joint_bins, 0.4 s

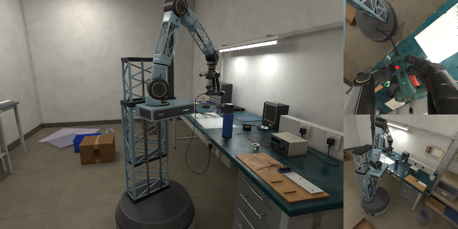R joints -64 10 24 123 -9 51 -15, 102 482 337, 5 -4 -100, -32 95 -5, 32, tips 0 -27 175, 30 19 177, 0 29 177, -30 94 176. Torso joints 512. Base. Camera 1114 -715 548, -76 60 -25, 62 78 0

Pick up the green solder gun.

163 103 118 138 138 133 4 30 128 128 128 128 128 128 128 128 128 128 128 128 128 128 128 128
